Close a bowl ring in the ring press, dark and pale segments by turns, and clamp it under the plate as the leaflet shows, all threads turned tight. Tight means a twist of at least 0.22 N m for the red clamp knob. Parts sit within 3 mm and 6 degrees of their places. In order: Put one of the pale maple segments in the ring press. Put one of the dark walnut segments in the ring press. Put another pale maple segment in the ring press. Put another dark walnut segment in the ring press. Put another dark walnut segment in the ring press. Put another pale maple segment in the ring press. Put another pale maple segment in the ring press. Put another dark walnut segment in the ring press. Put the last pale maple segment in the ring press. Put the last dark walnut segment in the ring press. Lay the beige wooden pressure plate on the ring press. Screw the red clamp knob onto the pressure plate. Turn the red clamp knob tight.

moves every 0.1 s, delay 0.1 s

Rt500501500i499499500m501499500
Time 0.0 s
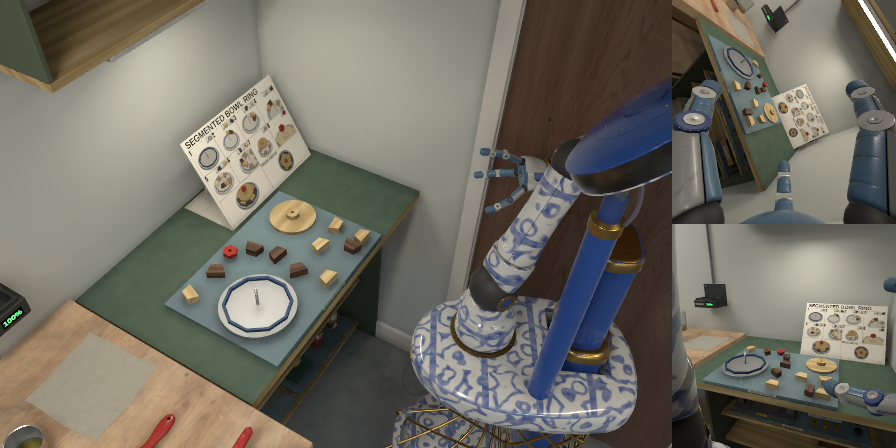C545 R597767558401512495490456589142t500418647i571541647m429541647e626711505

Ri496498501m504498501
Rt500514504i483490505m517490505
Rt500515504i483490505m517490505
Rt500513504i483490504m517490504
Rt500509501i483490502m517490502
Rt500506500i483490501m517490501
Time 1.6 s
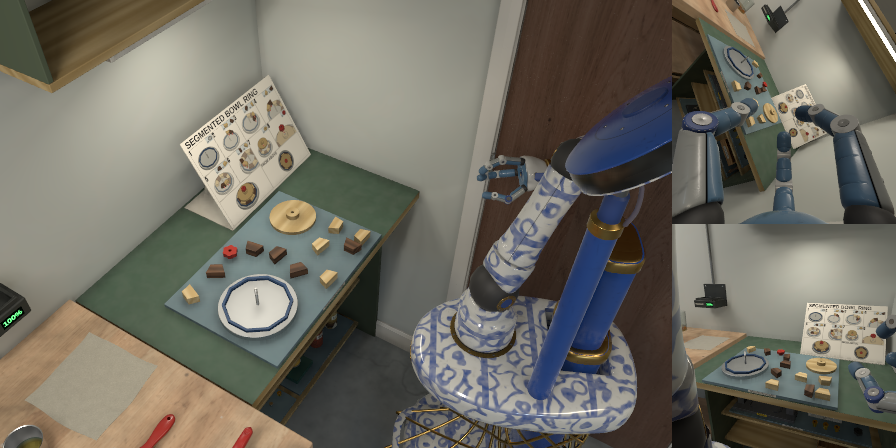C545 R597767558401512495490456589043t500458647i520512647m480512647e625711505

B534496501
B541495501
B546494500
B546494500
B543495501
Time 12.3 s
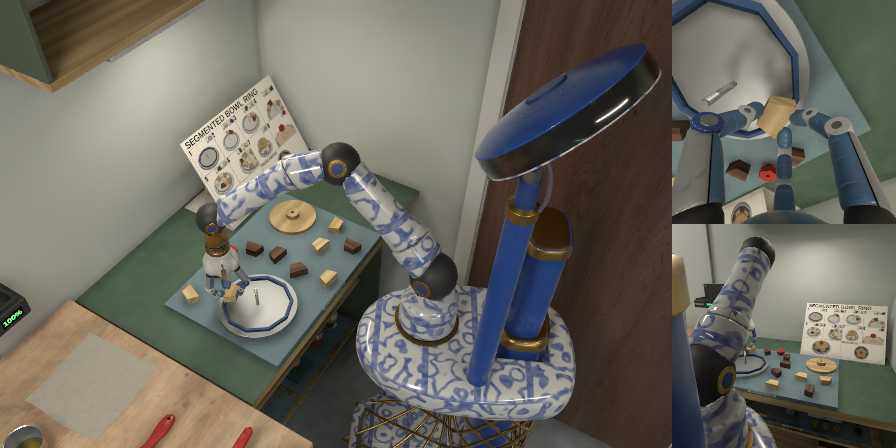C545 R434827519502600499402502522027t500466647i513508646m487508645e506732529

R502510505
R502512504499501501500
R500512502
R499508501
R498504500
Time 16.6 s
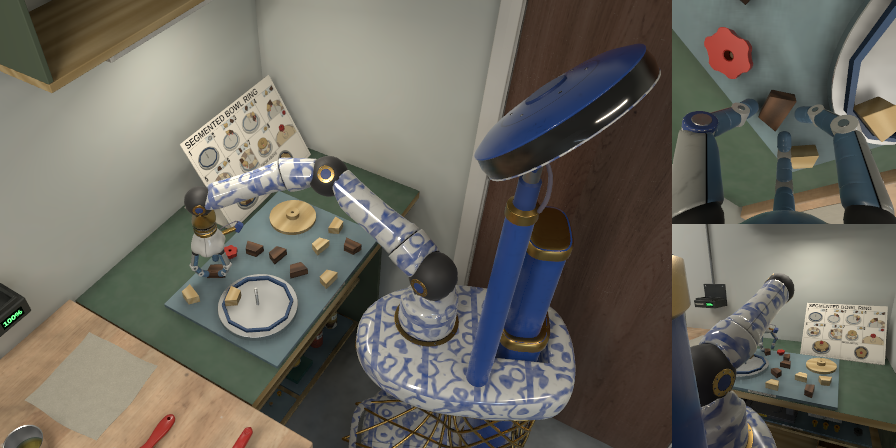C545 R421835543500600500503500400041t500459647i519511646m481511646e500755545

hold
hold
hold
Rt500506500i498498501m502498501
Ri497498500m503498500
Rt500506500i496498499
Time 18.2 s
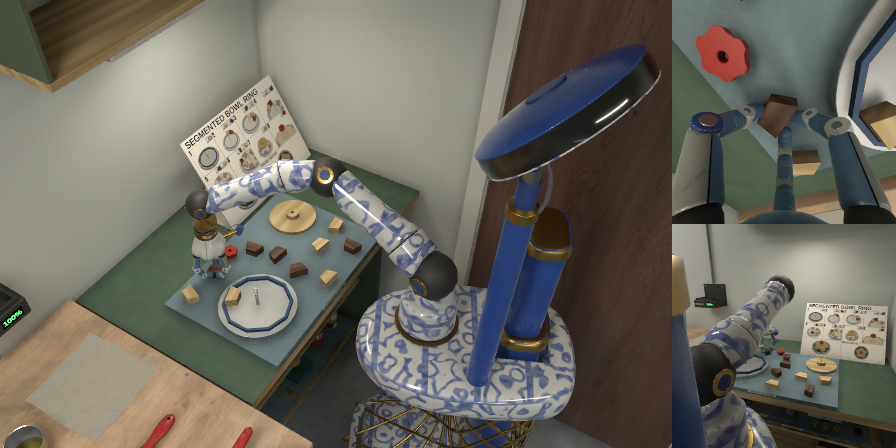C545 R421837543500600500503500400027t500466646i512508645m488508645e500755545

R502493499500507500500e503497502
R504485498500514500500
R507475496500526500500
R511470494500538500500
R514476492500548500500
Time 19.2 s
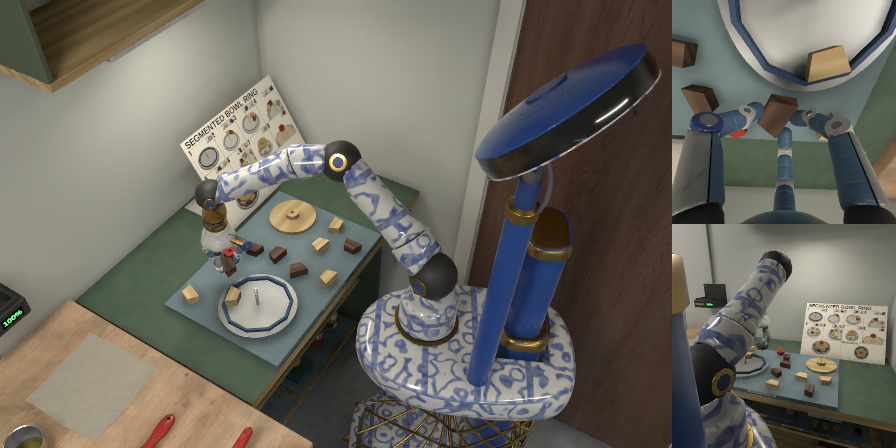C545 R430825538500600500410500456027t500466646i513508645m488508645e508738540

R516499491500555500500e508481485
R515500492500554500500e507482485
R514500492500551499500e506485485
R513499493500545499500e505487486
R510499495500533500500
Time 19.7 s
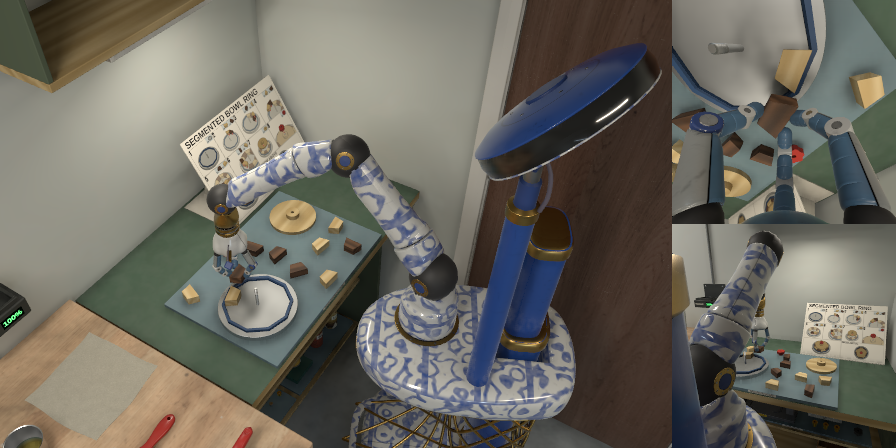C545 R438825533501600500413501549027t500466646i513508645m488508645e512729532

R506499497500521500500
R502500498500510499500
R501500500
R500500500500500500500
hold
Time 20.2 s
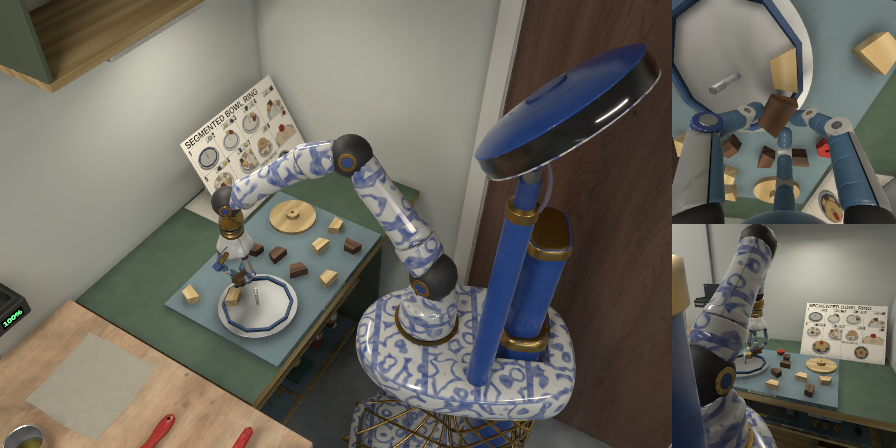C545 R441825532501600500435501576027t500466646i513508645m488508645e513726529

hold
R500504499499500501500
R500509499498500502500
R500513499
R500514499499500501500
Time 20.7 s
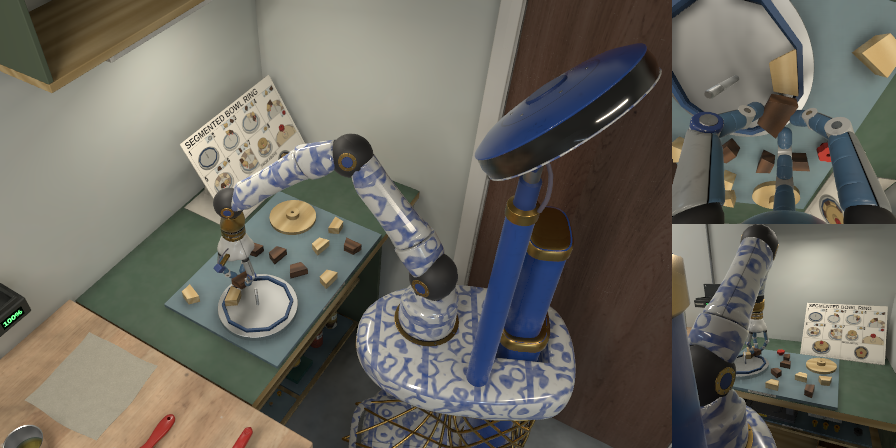C545 R441827532499600498435501576027t500466646i513508645m488508645e513726530

R500513499
R500511499
R499507500500499500500
R497504501
hold
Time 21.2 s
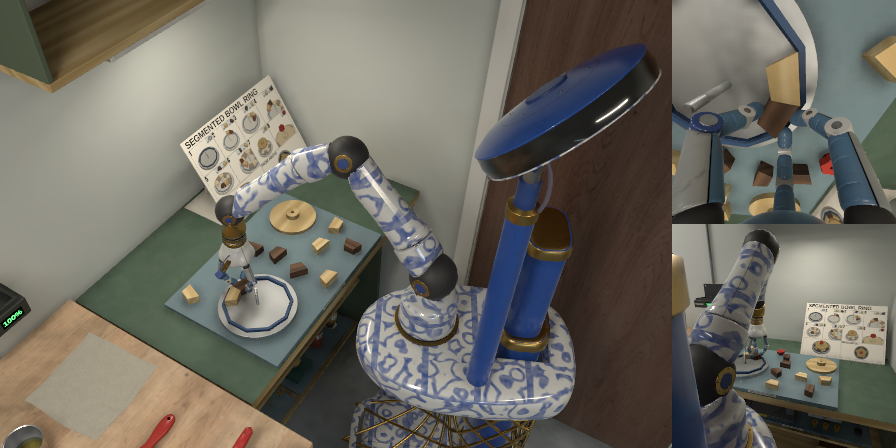C545 R441833531499600498435501576027t500466646i513508645m488508645e511729531

hold
hold
Rt500495500i502501500m498501500
hold
Rt500495500
Rt500494500i502501500m498501500
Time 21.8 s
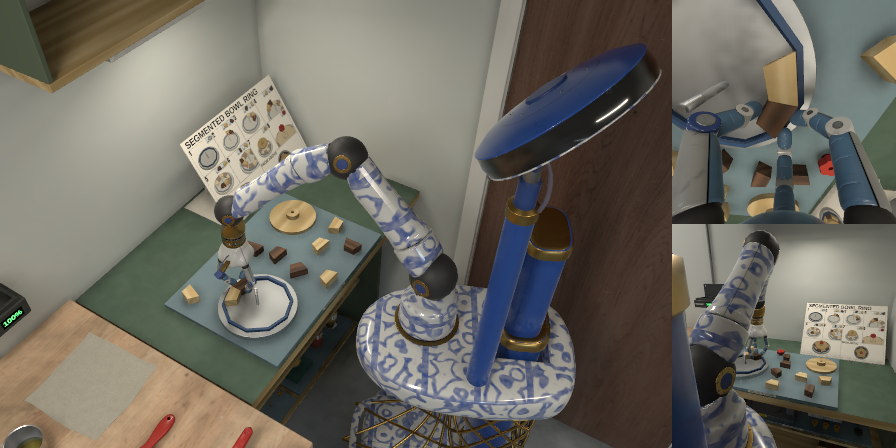C545 R440833531499600498434501576031t500463646i514509645m486509645e511729531

Rt500497500i503501500m497501500
Ri504501501m496502501
Ri504502501m495502501
hold
Rm498501501
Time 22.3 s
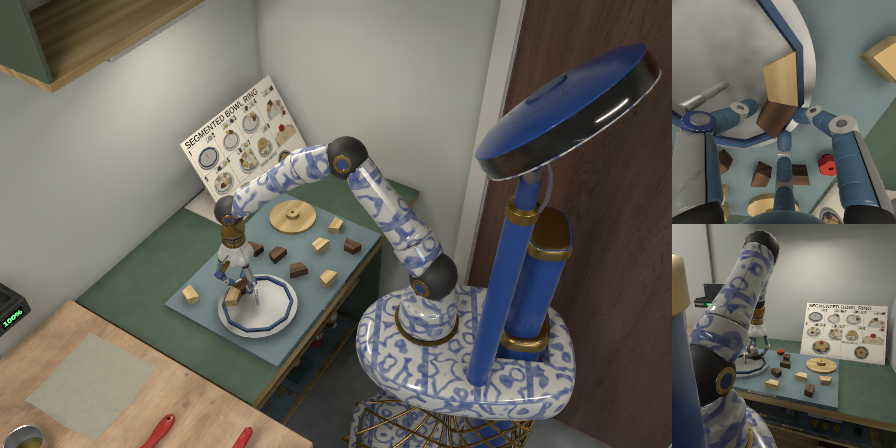C545 R440833531499600498434501576040t500458646i518510646m482511645e511729531

hold
hold
R500493500
R499486500500501500500
R496484499500506500500
R491486499500513500500
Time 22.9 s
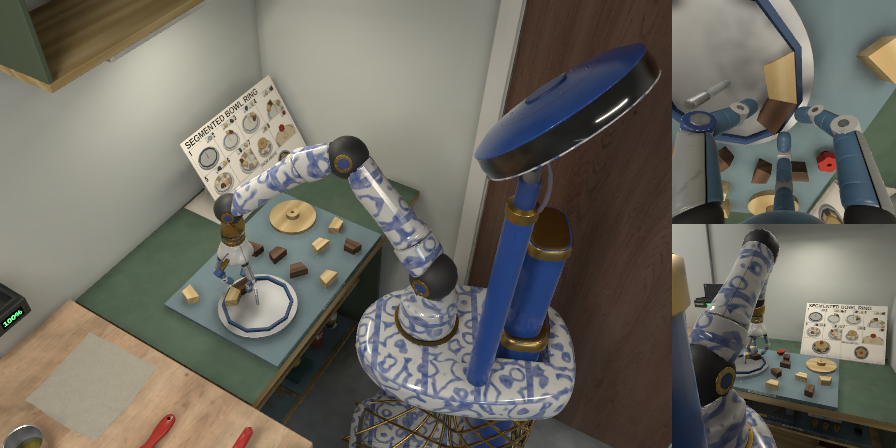C545 R440831531499600498435501576042t500458646i519512646m480512646e511728530

R483491498500526499500
R475496496500538499500e482511491
R469500495500547499500
R467501495500552500500
R465500495501553500500
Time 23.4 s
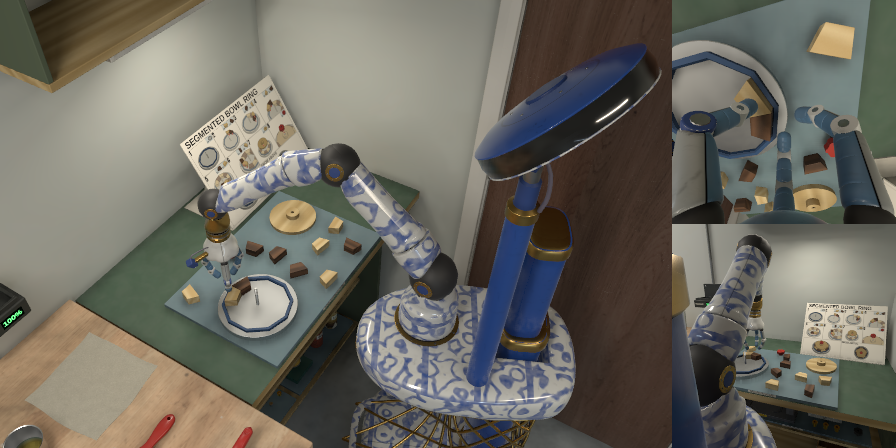C545 R430827530499600498482502598042t500458646i519512646m480512646e505732526

R465500495501553499500
R467501495501550499500
R471503496502545500500
R479505497502532500500
R487506498501520500500
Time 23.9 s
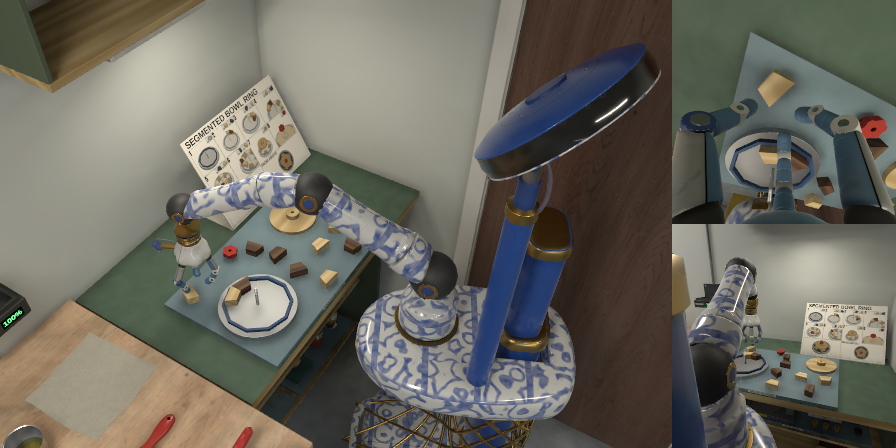C545 R413827527500600499567500575042t500458646i519512646m480512646e491744516

R494504499500510501500
hold
hold
hold
hold
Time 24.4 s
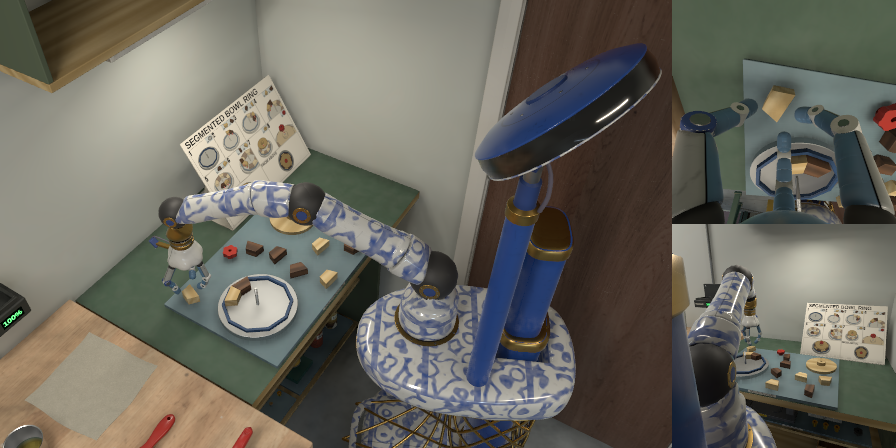C545 R409829527500600500580500561042t500458646i519512646m480512646e488748514

hold
R500507500
R499514500500501500500
R500517500e497507504
R500516500
R500512500
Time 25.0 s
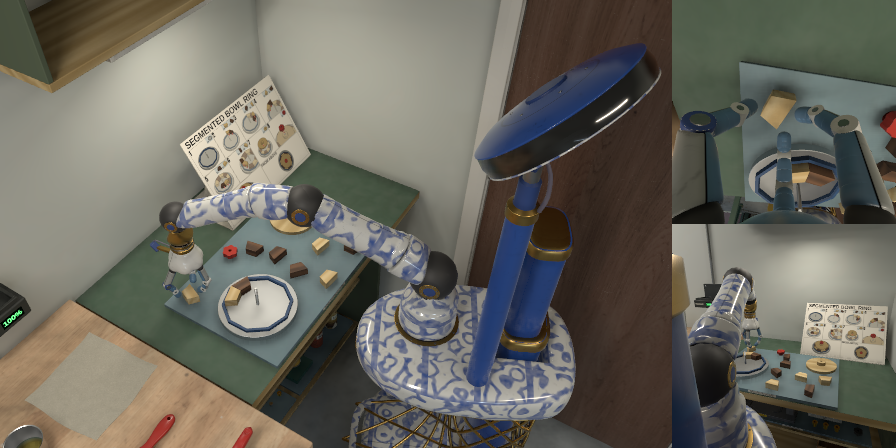C545 R409833527500600500580500560042t500458646i519512646m480512646e487750515

R500508500
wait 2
R500500500
hold
Rt500505500i498498500m502498500
Ri497498500m503498500
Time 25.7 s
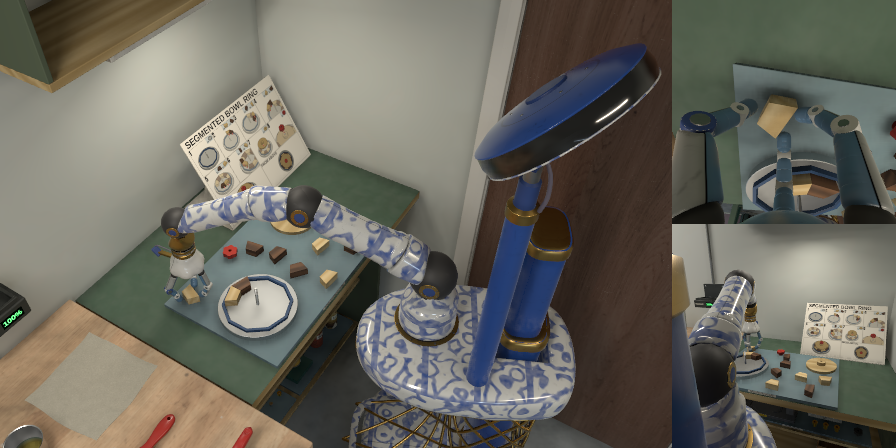C545 R409837527500600500580500560042t500458646i519512646m480512646e487752516

Rt500505501
Rt500504500i497498499m504498499
Rt500503500i496498499m504498499
Ri496498499m504498499
Rt500502500i497498499m504498499
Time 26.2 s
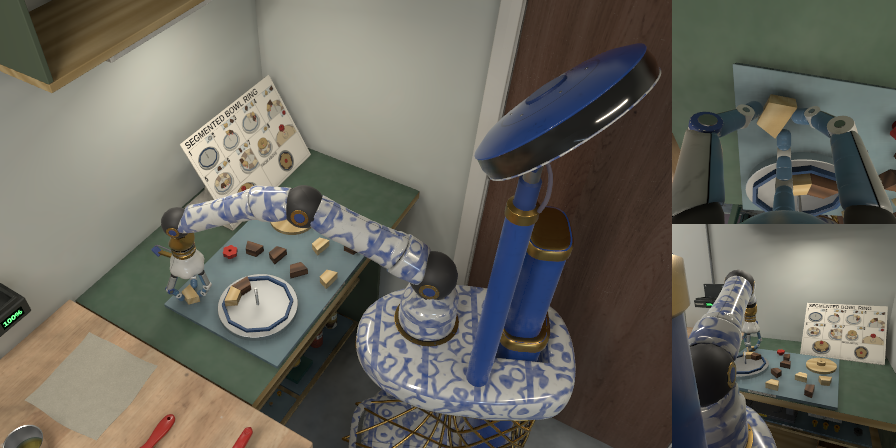C545 R409837527500600500580500560032t500465647i515509646m484509646e487752516

Rt500504500i497497499m503497499
Rt500505499i497496499m503497499
Rt500506499i498497499m502497499
Rt500506498
Ri499497499
Rm501497499
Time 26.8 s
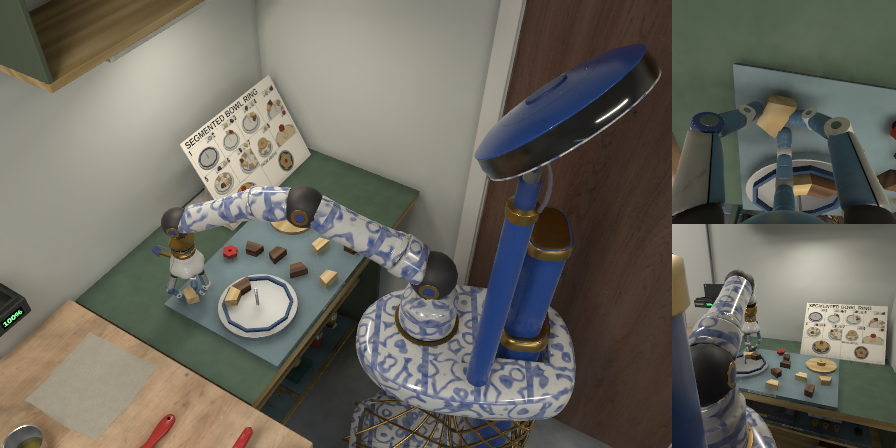C545 R409837527500600500580500560027t500466647i513508646m487508646e487752516

R501499500
R502493501500499500500
R507485502500496500500
R520475504500486500500
R536470507500475500500
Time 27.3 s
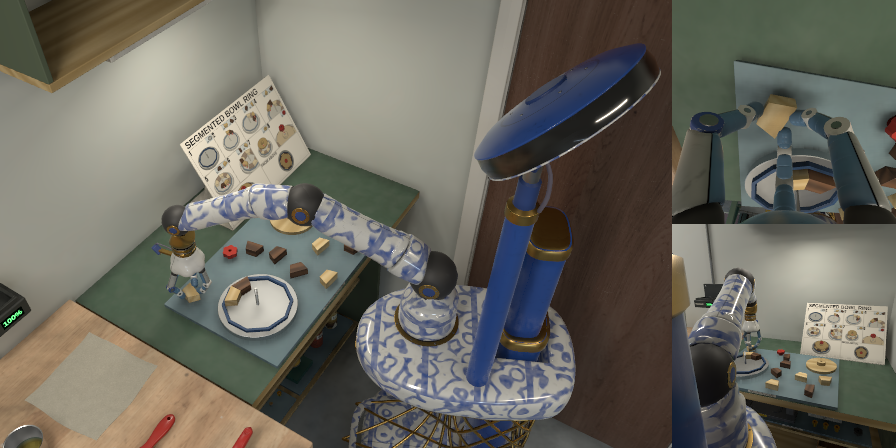C545 R410834527500600500579500562027t500466647i513508646m487508646e488749516

R554475512500463499500
R567485514500455499500
R569493514500453499500e552458517
R564497513500456499500
R547500510500467498500
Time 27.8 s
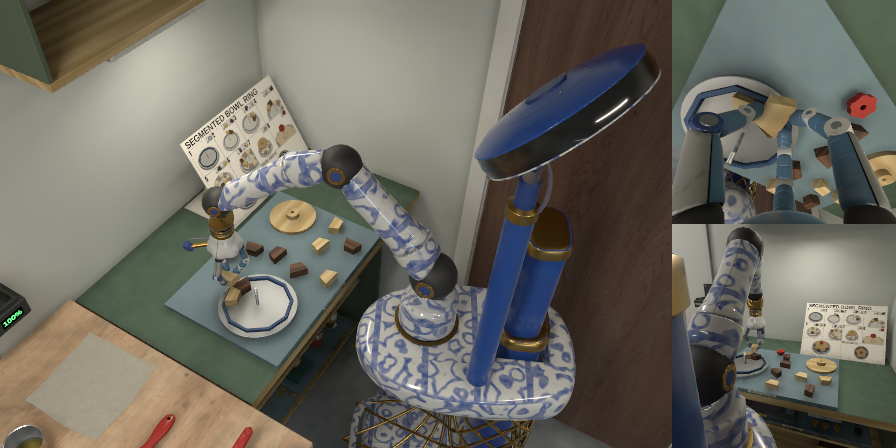C545 R437825533499600501525500597027t500466647i513508646m487508646e510725522

R530500506499480498500
R514500502499490498500
R505500501
hold
hold
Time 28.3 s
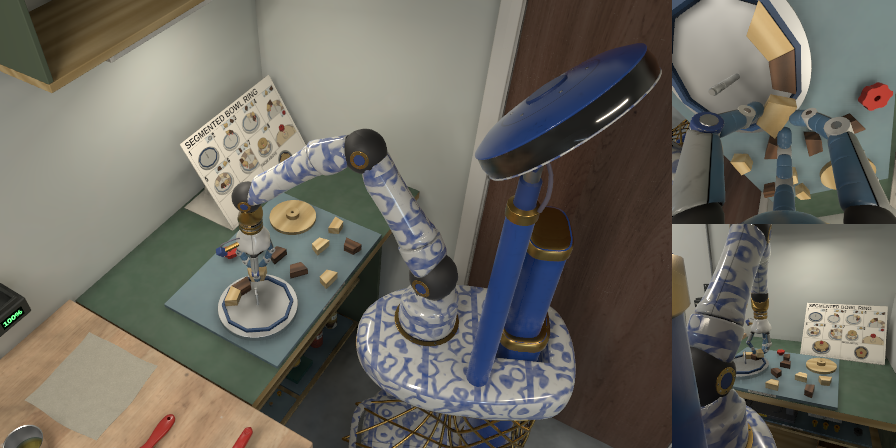C545 R452825536500600500491500600027t500466647i513508646m487508646e520719524

R500504500500501501500
R500508499
R499512499
R499514499
R499514499
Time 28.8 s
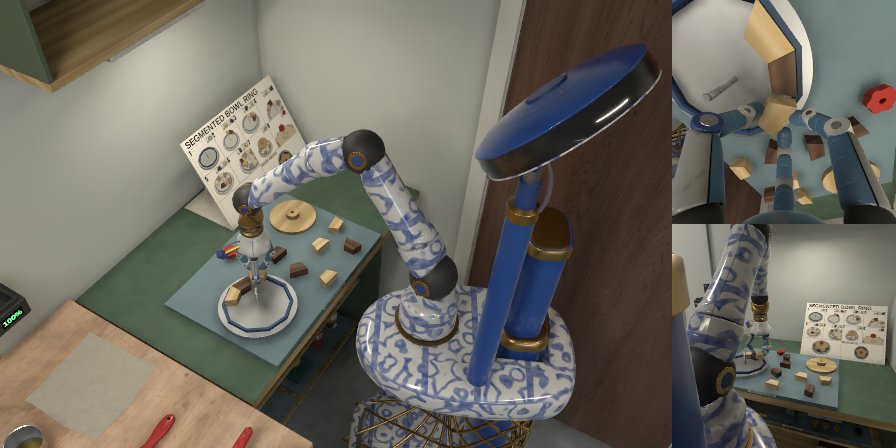C545 R452828535500600500492500600027t500466647i513508646m487508646e519720524

R499511500
R499507501
R499503502500499501500
R499501502
hold
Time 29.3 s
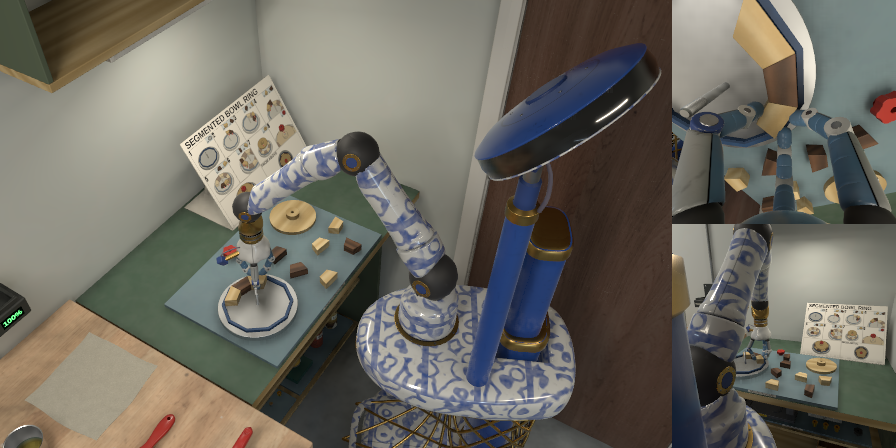C545 R451833536499600500491500600027t500466647i513508646m487508646e516722526

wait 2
Rt500495500i502501500m498501500
hold
Rt500495500
Rt500494500i502501500m498501500
Rt500497500i503501500m497501500
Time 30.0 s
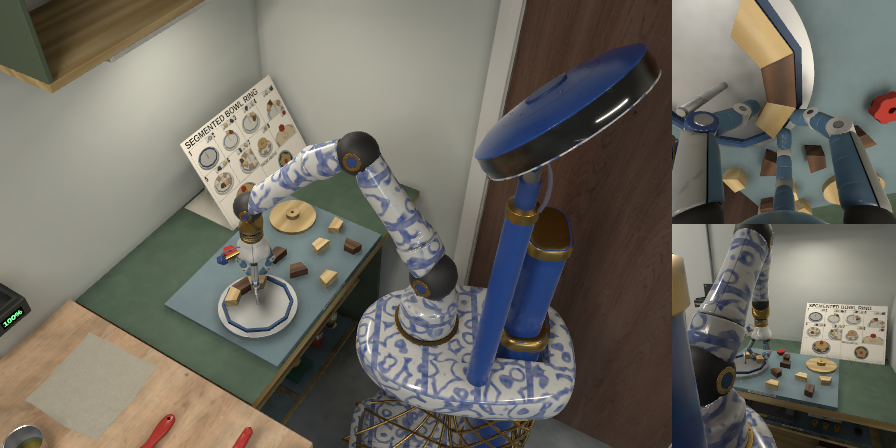C545 R451833536499600500491500600033t500460647i514509646m486509646e516722526

Rt500499500i503502500m497502500
Ri504502501m496502501
hold
hold
R500493500
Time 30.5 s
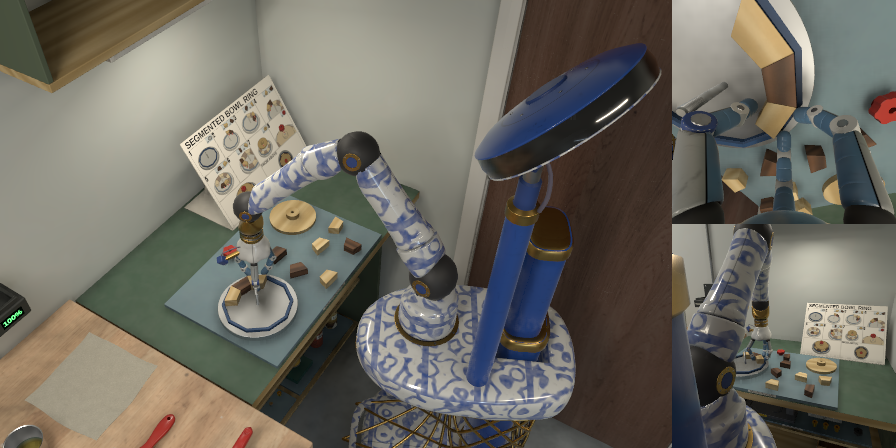C545 R451833536499600500491500600041t500458647i519511646m481511646e516722526

R500486501
R499481508500503500500i501500500
R497481519500508499500
R494487538500515499500
R492495554500521500500e494515521
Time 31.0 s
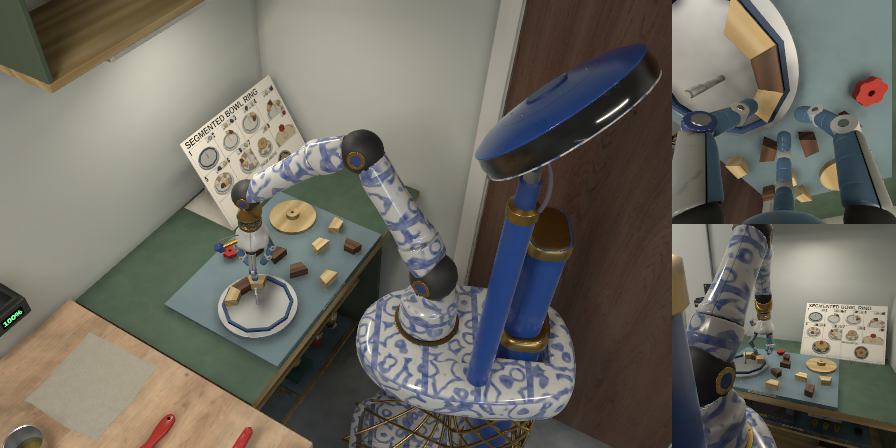C545 R450825541499600500499500600042t500458647i520511646m481511646e519721525

R491502561500525500500
R492506560500525500500
R494509546500519500500
R496511529501512500500
R498508513
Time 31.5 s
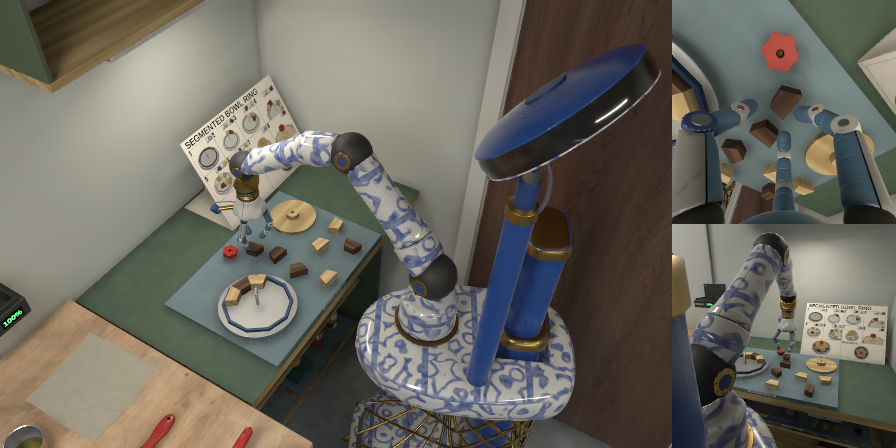C545 R446827569500600499536501593042t500458647i520511646m481511646e513731536

hold
hold
hold
R500500500500500500500
R501501500
R502506498
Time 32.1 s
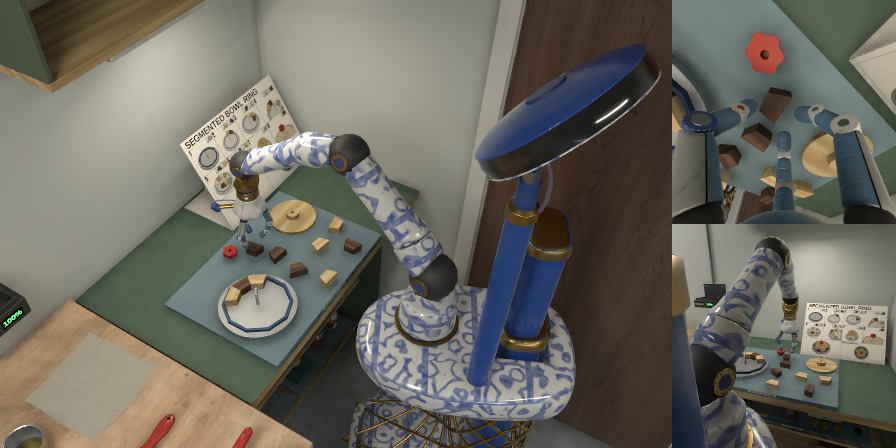C545 R446829571500600500539500592042t500458647i520511646m481511646e512733538

R502512497500501500500
R501517498
R501517499
R500513499
R500507499
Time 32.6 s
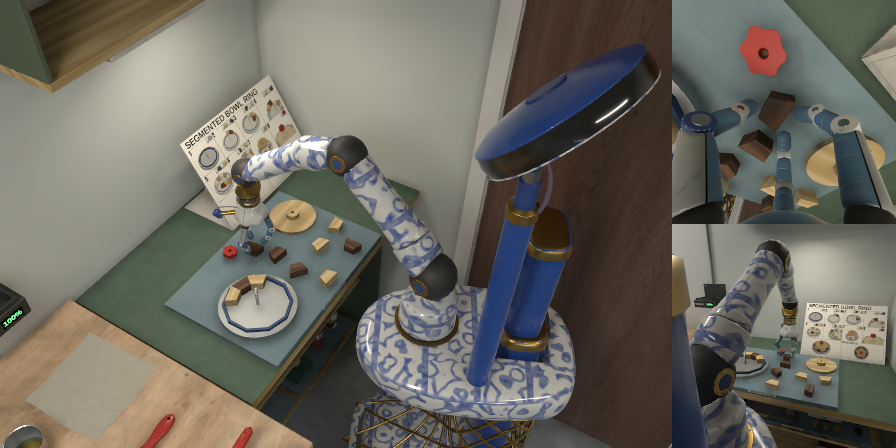C545 R447835570500600500539500592042t500458647i520511646m481511646e511734538

R500503500
hold
hold
hold
Rt500506500i498499500m502499500
Ri497498500m503498500
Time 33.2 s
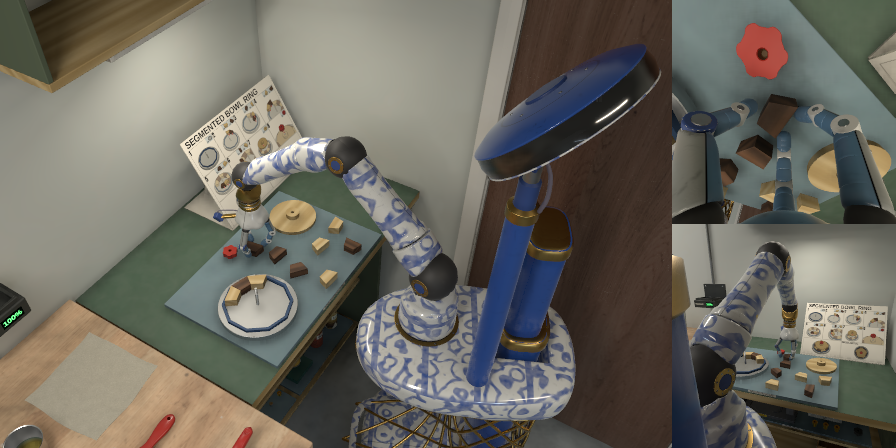C545 R447837570500600500539500592042t500458647i520511646m481511646e510735538

Rt500506500
Rt500504500i496498499m504498499
Ri496498499m504498499
Rt500502500i496498499m504498499
Rt500503500i496498499m504497499
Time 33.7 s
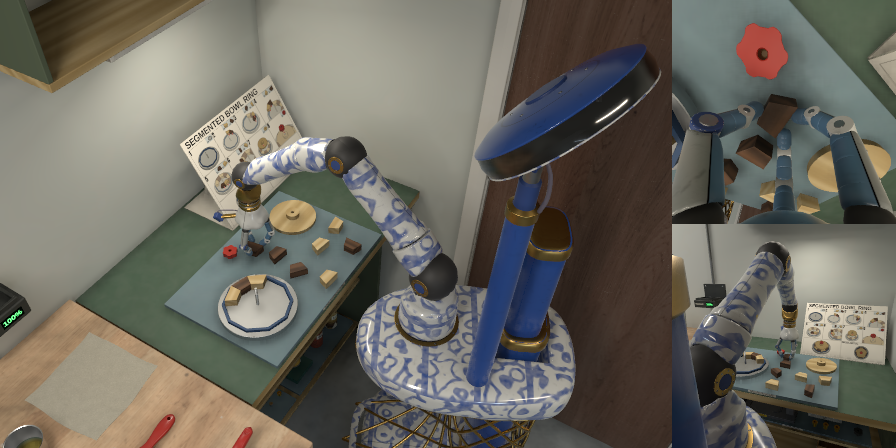C545 R447837570500600500539500592031t500465647i515509646m486509646e510735538

Rt500504499i497497499m503497498
Rt500505499m502497499
Rt500505498i500498500m501497499
Rm500498500
Ri501498500
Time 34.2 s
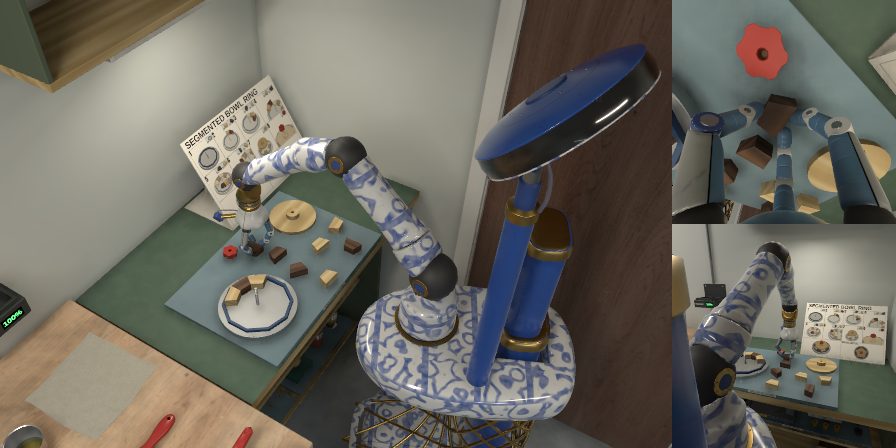C545 R447837570500600500539500592027t500466647i513508646m487508646e510735538

R500499500
R501493498
R503485494500501500500
R508475482500502500500
R514470468500503500500
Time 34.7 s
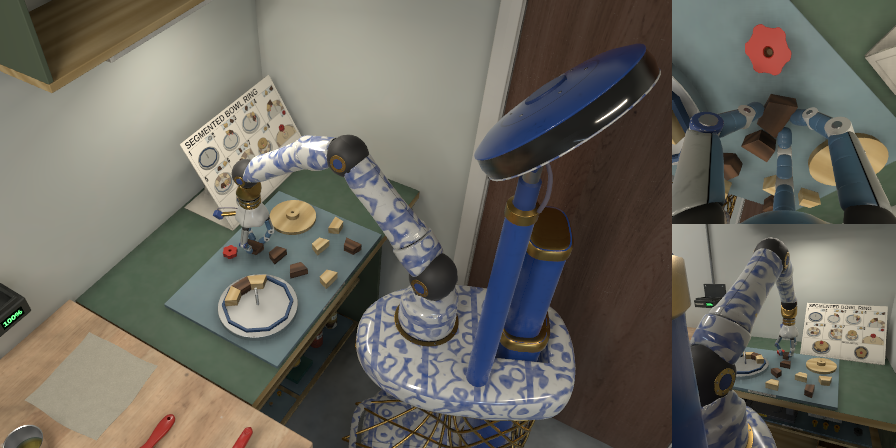C545 R447833568500600500540500592028t500466646i514509646m487509646e511733537

R522475452500505500500e523466473
R527485441500506499500e525468469
R528494440499507499500
R525498445499506499500
R519500459499504499500
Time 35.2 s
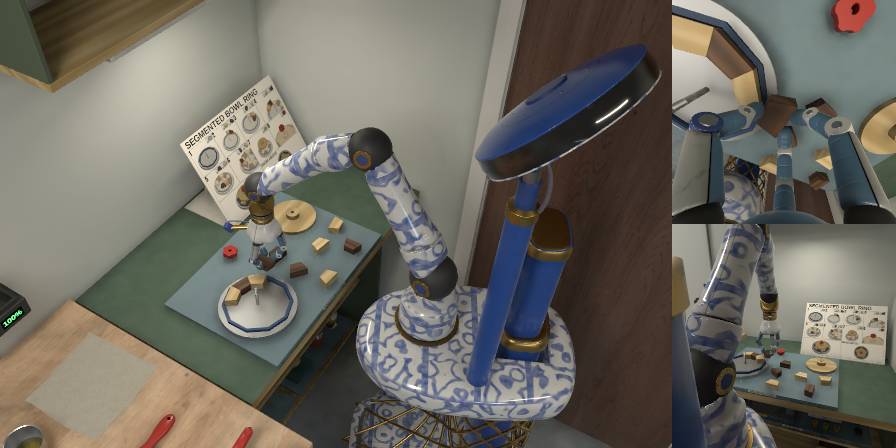C545 R459825542499600501549500587028t500466646i514509646m487509646e523717523

R512500474499503499500
R506500488
hold
hold
hold
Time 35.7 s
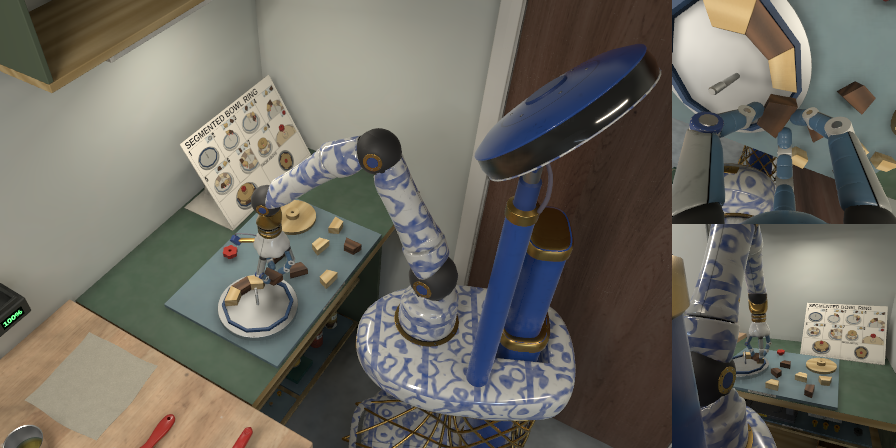C545 R464825532500600500552500585028t500466646i514509646m487509646e527713516

R499504499501500499500
R498509499502500499500
R498513499502500500500
R499514499
R499513500
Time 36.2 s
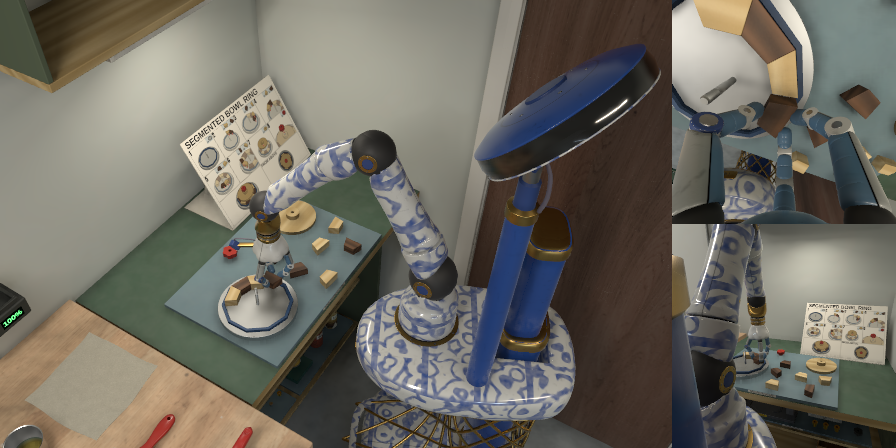C545 R463829532501600502552498585028t500466646i514509646m487509646e524714517

R500511501
R500507502
R500503502500499500500
R500501502
hold
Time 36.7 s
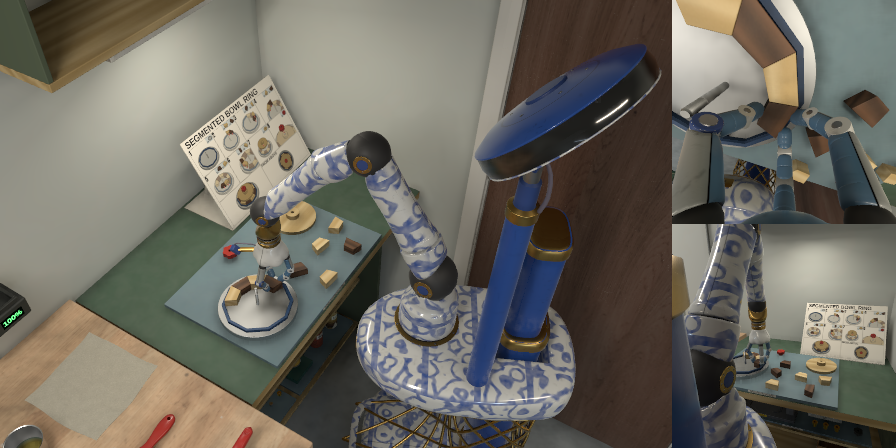C545 R463833533501600502551498586028t500466646i514509646m487509646e522716518

hold
Rt500494500i502501500m498501500
hold
Rt500494500
R500500500t500496500i502501499m498501499
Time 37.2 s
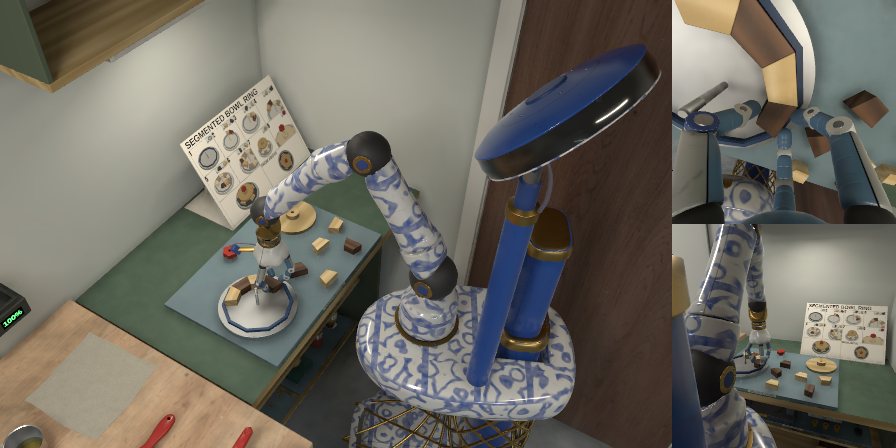C545 R463833533501600502551498586033t500461646i515509646m486509646e522716518

Rt500498500i503501500m497501500
Ri504502501m496501501
Rm496502501
hold
hold
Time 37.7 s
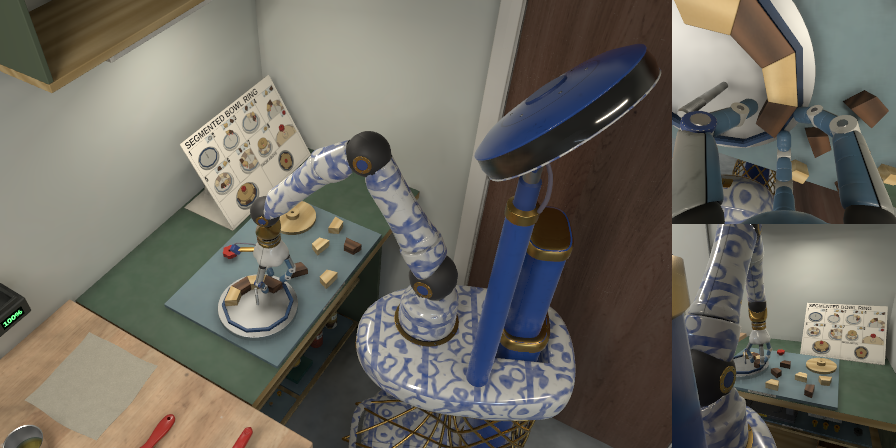C545 R463833533501600502551498586041t500458646i519511646m482511646e522716518

R500493500
R501486501
R507481505
R516480511
R531487522
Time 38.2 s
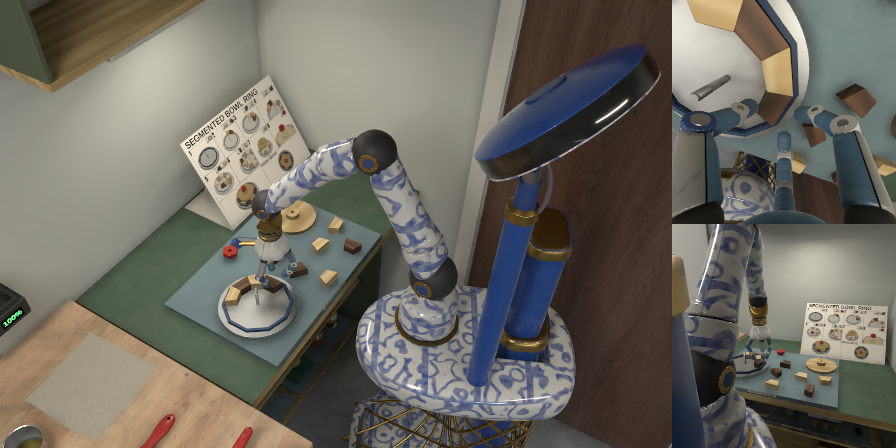C545 R465827534501600502551498586042t500458646i519511647m481512646e525714517

R544495532499501500500
R554499540
R560499543499502500500
R562500544
R561501544
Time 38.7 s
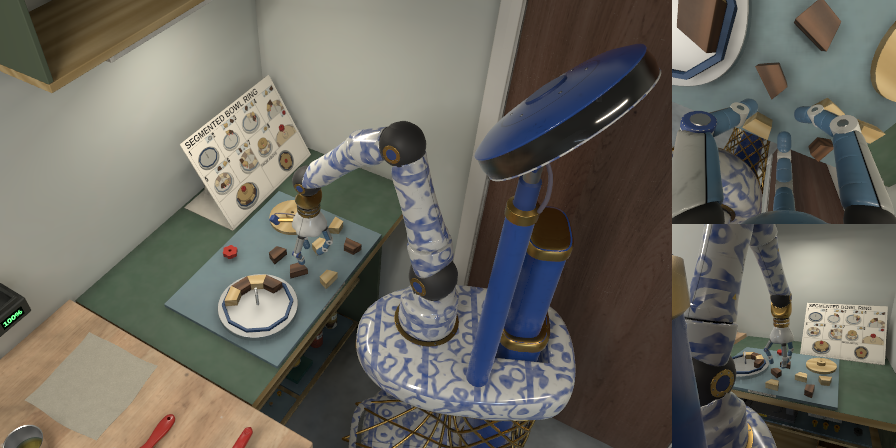C545 R490825553499600501553500585042t500458646i519511647m481512646e539709517

R557503541500501499500
R551505537
R538508527500501499500e509502515
R524510517
R511508508
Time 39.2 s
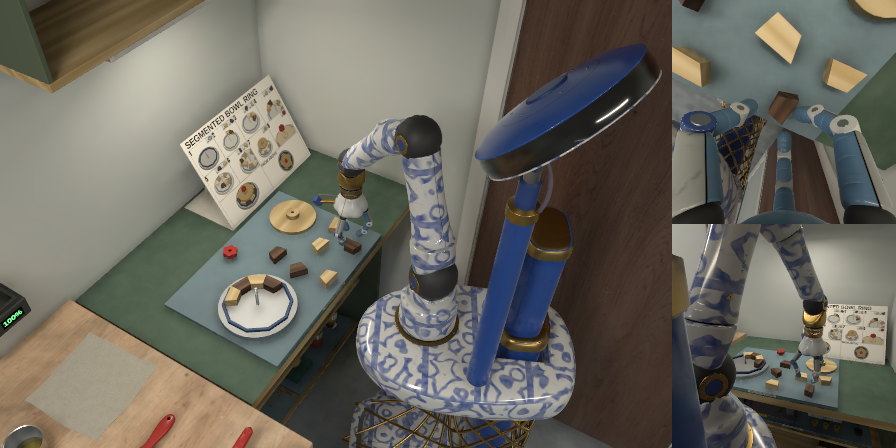C545 R515827571499600500554500584042t500458646i519511647m481512646e548708521

R503503503
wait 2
R500500500
hold
R500503500
R500510499
